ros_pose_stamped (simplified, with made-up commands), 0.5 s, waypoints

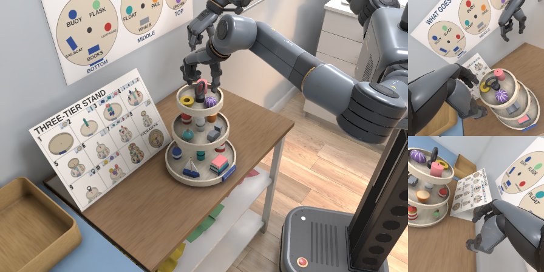R 650 -127 304, 0 0 -100, 76 65 0, 27, tips 17 16 123, 26 76 125, 6 44 74, -13 40 66. L 578 177 379, 0 0 -100, -90 43 -1, 59, tips 16 -9 124, 27 -84 125, 6 -85 125, -13 -40 66. Base. Camera 393 1017 970, 16 -72 -68, -98 -21 0
right_pose: {position: {x: 0.6503, y: -0.1272, z: 0.3042}, orientation: {x: 0.421, y: 0.907, z: -0.001, w: 0.001}}
right_gripper: {position: 0.0275}
right_thumb: {thumb_x: 0.0166, thumb_y: 0.0159, thumb_z: 0.1234}
right_index: {index_x: 0.0262, index_y: 0.0758, index_z: 0.1253}
right_middle: {middle_x: 0.0056, middle_y: 0.0439, middle_z: 0.0744}
right_ring: {ring_x: -0.0131, ring_y: 0.0401, ring_z: 0.0664}
left_pose: {position: {x: 0.5783, y: 0.1775, z: 0.3787}, orientation: {x: -0.535, y: 0.845, z: -0.003, w: 0.001}}
left_gripper: {position: 0.0589}
left_thumb: {thumb_x: 0.0164, thumb_y: -0.0090, thumb_z: 0.1238}
left_index: {index_x: 0.0270, index_y: -0.0844, index_z: 0.1253}
left_middle: {middle_x: 0.0056, middle_y: -0.0845, middle_z: 0.1249}
left_ring: {ring_x: -0.0131, ring_y: -0.0402, ring_z: 0.0663}
base: {forward: 0.0000, left: 0.0000, turn_left: 0.000}

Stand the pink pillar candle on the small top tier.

right_pose: {position: {x: 0.6506, y: -0.1278, z: 0.3039}, orientation: {x: 0.421, y: 0.907, z: -0.001, w: 0.001}}
right_gripper: {position: 0.0274}
right_thumb: {thumb_x: 0.0159, thumb_y: 0.0155, thumb_z: 0.1234}
right_index: {index_x: 0.0259, index_y: 0.0759, index_z: 0.1252}
right_middle: {middle_x: 0.0056, middle_y: 0.0439, middle_z: 0.0745}
right_ring: {ring_x: -0.0132, ring_y: 0.0401, ring_z: 0.0658}
left_pose: {position: {x: 0.5518, y: 0.2922, z: 0.3600}, orientation: {x: -0.487, y: 0.873, z: 0.000, w: 0.001}}
left_gripper: {position: 0.0593}
left_thumb: {thumb_x: 0.0165, thumb_y: -0.0087, thumb_z: 0.1238}
left_index: {index_x: 0.0269, index_y: -0.0846, index_z: 0.1253}
left_middle: {middle_x: 0.0056, middle_y: -0.0847, middle_z: 0.1249}
left_ring: {ring_x: -0.0133, ring_y: -0.0404, ring_z: 0.0661}
base: {forward: 0.0000, left: 0.0000, turn_left: -0.001}
